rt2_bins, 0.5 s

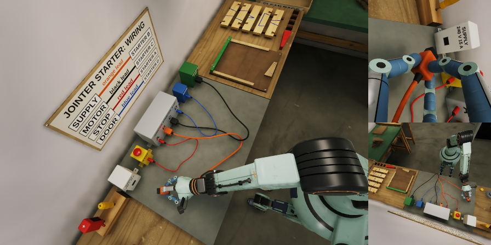R 583 325 115, 72 46 -53, 69 -59 42, 19, tips 0 -22 146, 5 3 139, -21 13 146. Base. Camera 415 275 908, 29 -31 -91, -87 -48 -11

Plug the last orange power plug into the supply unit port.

0 153 141 128 129 125 101 248 128 128 128 129 129 129 128 127 128 128 128 128
